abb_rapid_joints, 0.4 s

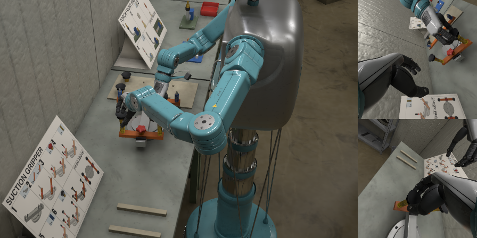R joints 38 10 -66 103 37 -70 2, 334 93 1012, 0 0 -100, 32 95 0, 37, tips 15 19 125, 25 71 126, 7 71 126. L joints 43 77 -56 123 76 -33 -32, 429 260 1122, 42 2 -91, -36 92 -15, 52, tips 16 -13 125, 24 -80 125, 6 -80 125. Torso joints 483. Base. Camera 20 1511 2167, 13 -77 -63, -99 -17 1
T_ROB_R: MoveAbsJ [38.0,9.8,-66.0,103.1,37.3,-70.2,2.0], vmax, fine, tool0;
T_ROB_R: g_MoveTo 36.9;
T_ROB_R: Set_thumb [15.1,19.0,124.6];
T_ROB_R: Set_index [24.6,71.3,125.9];
T_ROB_R: Set_middle [6.6,70.7,126.3];
T_ROB_L: MoveAbsJ [42.9,77.1,-55.7,122.9,75.5,-33.3,-32.5], vmax, fine, tool0;
T_ROB_L: g_MoveTo 51.9;
T_ROB_L: Set_thumb [15.6,-13.5,124.6];
T_ROB_L: Set_index [24.0,-80.3,125.2];
T_ROB_L: Set_middle [6.0,-80.4,125.3];
Set_torso [482.9];
Set_base [0.0,0.0,0.0];

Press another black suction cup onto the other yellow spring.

T_ROB_R: MoveAbsJ [37.7,9.8,-66.2,102.6,37.0,-69.5,1.8], vmax, fine, tool0;
T_ROB_R: g_MoveTo 42.3;
T_ROB_R: Set_thumb [15.1,16.2,124.8];
T_ROB_R: Set_index [24.7,74.7,126.0];
T_ROB_R: Set_middle [6.6,74.1,126.5];
T_ROB_L: MoveAbsJ [42.9,77.1,-55.7,122.9,75.6,-33.3,-32.5], vmax, fine, tool0;
T_ROB_L: g_MoveTo 52.2;
T_ROB_L: Set_thumb [15.5,-13.6,124.6];
T_ROB_L: Set_index [24.0,-80.8,125.1];
T_ROB_L: Set_middle [6.0,-80.2,125.3];
